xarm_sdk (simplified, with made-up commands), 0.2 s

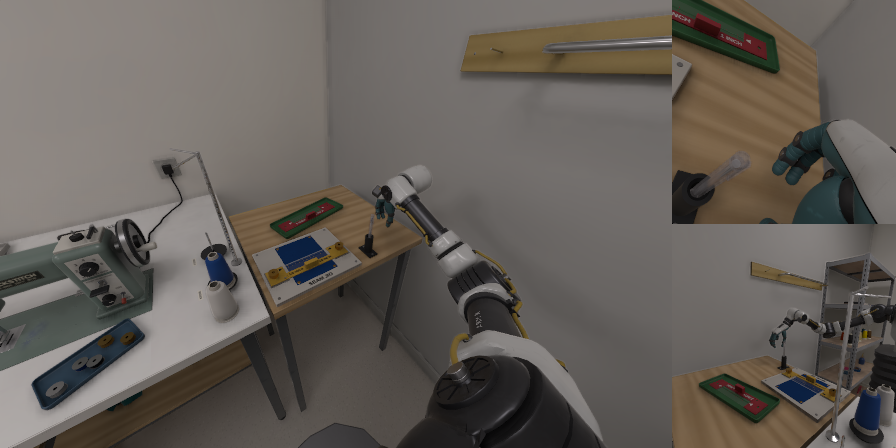R 487 -610 112, 0 -1 -100, 93 -36 1, 38, tips 15 20 124, 24 73 125, 6 73 125, -10 40 66, -21 39 59. Base. Head -38 35. Camera 61 -61 566, 65 -50 -58, -61 -79 0
arm.set_servo_cartesian([487.3, -609.9, 111.9, 179.7, 0.7, 69.1])
arm.set_gripper_position(340)
arm.move_thumb(14.9, 19.9, 124.1)
arm.move_index(23.9, 73.5, 125.2)
arm.move_middle(5.9, 73.2, 125.1)
arm.move_ring(-9.7, 40.3, 66.2)
arm.move_little(-21.1, 39.4, 59.4)
base.move(0.0, 0.0, 0.0)
head.move(-37.6, 34.9)

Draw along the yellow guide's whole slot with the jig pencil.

arm.set_servo_cartesian([476.2, -607.6, 103.3, 180.0, 0.0, 70.1])
arm.set_gripper_position(339)
arm.move_thumb(14.6, 19.7, 124.1)
arm.move_index(24.0, 73.8, 125.3)
arm.move_middle(5.9, 73.5, 125.0)
arm.move_ring(-9.8, 40.3, 66.3)
arm.move_little(-21.5, 39.3, 58.9)
base.move(-0.1, 0.1, 0.0)
